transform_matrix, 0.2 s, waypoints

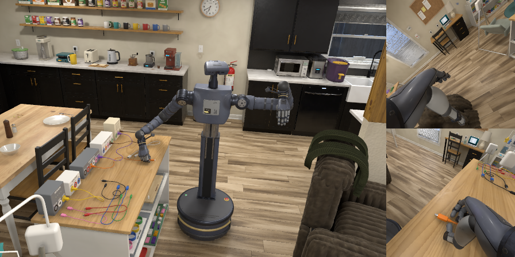R 296 -440 -4, -6 35 -93, 99 15 -1, 8, tips 18 30 106, 18 63 108, 6 43 74, -10 40 66, -21 39 59. L 410 452 472, 0 0 -100, -100 0 0, 96, tips 15 12 123, 21 -106 124, 4 -106 125, -13 -107 122, -28 -104 102. Base. Camera 2227 91 1198, -90 -10 -42, -12 99 4
right matrix: -0.141 0.988 -0.065 0.296 0.922 0.155 0.355 -0.440 0.360 -0.010 -0.933 -0.004; gripper: 0.008; thumb: 0.018 0.030 0.106; index: 0.018 0.063 0.108; middle: 0.006 0.043 0.074; ring: -0.010 0.040 0.066; little: -0.021 0.039 0.059
left matrix: 0.000 -1.000 0.000 0.410 -1.000 0.000 0.000 0.452 0.000 0.000 -1.000 0.472; gripper: 0.096; thumb: 0.015 0.012 0.123; index: 0.021 -0.106 0.124; middle: 0.004 -0.106 0.125; ring: -0.013 -0.107 0.122; little: -0.028 -0.104 0.102
base: 0.000 0.000 0.000

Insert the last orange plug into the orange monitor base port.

right matrix: -0.140 0.988 -0.065 0.296 0.922 0.154 0.354 -0.438 0.360 -0.010 -0.933 -0.006; gripper: 0.007; thumb: 0.018 0.032 0.107; index: 0.018 0.061 0.108; middle: 0.006 0.044 0.075; ring: -0.010 0.040 0.065
left matrix: 0.000 -1.000 0.001 0.410 -1.000 0.000 0.000 0.452 0.000 -0.001 -1.000 0.472
